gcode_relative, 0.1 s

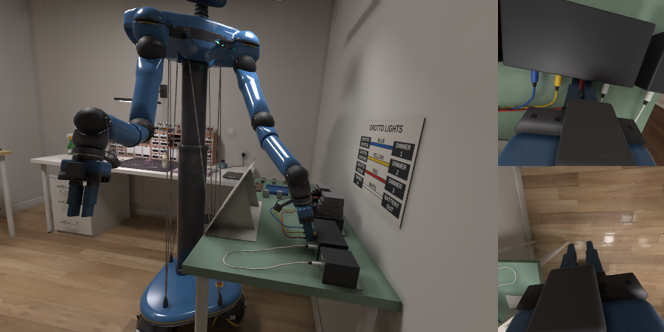R 591 -377 178, 31 -10 -95, -37 -93 -3, 22. L 634 291 42, 16 27 -95, 86 -51 0, 11. Base. Camera 1209 -216 422, -90 39 -20, 39 92 8

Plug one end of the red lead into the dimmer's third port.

T2 G91 G1 X-0.5 Y-1.2 Z-0.1 A0.0 B0.0 C0.0 S0.0
M100 (base) 0.3 0.4 0.0
